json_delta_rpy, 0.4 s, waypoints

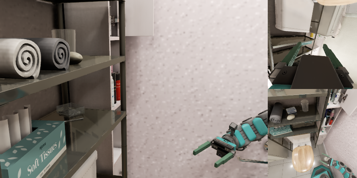R 374 -31 786, 71 70 -7, -71 70 -13, 80. Camera 566 805 1224, 8 -97 -21, -100 -8 -1

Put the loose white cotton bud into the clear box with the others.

{"arm": {"position": {"x": 3.5, "y": 0.1, "z": 51.8}, "rotation": {"roll": -1.4, "pitch": -1.2, "yaw": 0.0}}}
